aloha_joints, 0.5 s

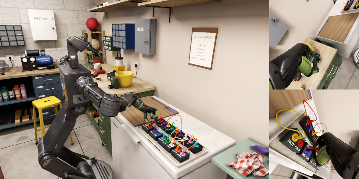R joints 98 89 -117 132 26 -75 46, 388 -451 91, 1 -57 -82, 100 0 1, 1, tips 18 35 106, 19 56 108, 7 45 63, -10 43 56, -22 41 51. L joints 113 93 -61 112 114 -101 0, 295 396 373, 0 2 -100, -87 49 1, 11, tips 18 -28 106, 17 -66 108, 6 -43 74, -10 -40 66, -21 -39 59. Torso joints 429. Base. Camera -203 -1239 686, 47 82 -34, 87 -50 0
[1.976, 1.623, -1.060, 1.958, 1.985, -1.769, -0.006, 0.12, 0.018, -0.028, 0.106, 0.017, -0.066, 0.108, 0.006, -0.043, 0.074, -0.010, -0.040, 0.066, -0.021, -0.039, 0.059, 1.717, 1.550, -2.037, 2.301, 0.458, -1.306, 0.810, 0.01, 0.018, 0.035, 0.106, 0.019, 0.056, 0.108, 0.007, 0.045, 0.063, -0.010, 0.043, 0.056, -0.022, 0.041, 0.051, 0.429, 0.000, 0.000, 0.000]

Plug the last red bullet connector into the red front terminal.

[1.976, 1.623, -1.060, 1.958, 1.985, -1.769, -0.006, 0.12, 0.017, -0.028, 0.106, 0.017, -0.066, 0.108, 0.006, -0.043, 0.075, -0.010, -0.040, 0.066, -0.022, -0.039, 0.059, 1.702, 1.545, -2.046, 2.294, 0.439, -1.297, 0.826, 0.00, 0.019, 0.042, 0.103, 0.020, 0.048, 0.104, 0.007, 0.045, 0.063, -0.010, 0.043, 0.056, -0.021, 0.041, 0.051, 0.429, 0.000, 0.000, 0.000]
